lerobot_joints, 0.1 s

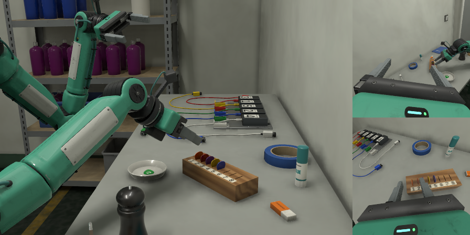R joints 56 17 -55 95 -140 63 20, 709 54 106, 59 53 -61, 66 -75 0, 47. L joints 24 33 30 132 -107 80 -32, 520 364 344, 86 -51 -9, -49 -75 -44, 110. Torso joints 548. Camera 781 -824 413, -11 95 -28, 99 11 -3
{"right_j1.pos": 56.1, "right_j2.pos": 16.9, "right_j3.pos": -55.1, "right_j4.pos": 94.7, "right_j5.pos": -140.4, "right_j6.pos": 62.5, "right_j7.pos": 19.8, "right_grip.pos": 42, "left_j1.pos": 24.3, "left_j2.pos": 32.6, "left_j3.pos": 29.7, "left_j4.pos": 132.0, "left_j5.pos": -106.7, "left_j6.pos": 79.9, "left_j7.pos": -31.7, "left_grip.pos": 100, "t1.pos": 548.5}

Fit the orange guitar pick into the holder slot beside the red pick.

{"right_j1.pos": 58.2, "right_j2.pos": 18.5, "right_j3.pos": -53.5, "right_j4.pos": 98.9, "right_j5.pos": -138.2, "right_j6.pos": 66.8, "right_j7.pos": 21.2, "right_grip.pos": 55, "left_j1.pos": 24.3, "left_j2.pos": 32.6, "left_j3.pos": 29.7, "left_j4.pos": 132.0, "left_j5.pos": -106.7, "left_j6.pos": 79.9, "left_j7.pos": -31.7, "left_grip.pos": 100, "t1.pos": 548.5}
